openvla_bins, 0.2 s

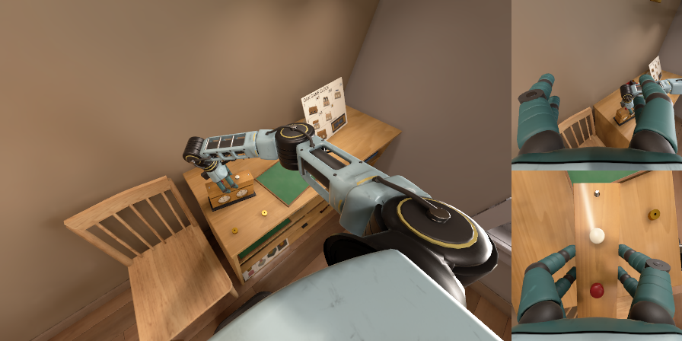R -110 49 707, 34 50 80, 41 68 -60, 50, tips 18 -33 130, 19 34 131, -19 33 131, -19 -33 131. L -375 -25 170, 7 -65 76, 100 6 -4, 112, tips 19 66 131, 19 -66 131, -19 -66 131, -19 66 131. Base. Head -33 48. Camera 673, 0 -66 -75

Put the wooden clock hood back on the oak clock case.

128 130 131 128 128 128 82 128 128 128 128 128 128 128 128 128 128 128 128 128 128 128 128 128 128 255 128 128 128 128 128 128 128 128 128 128 128 128 128 128 128 128 128
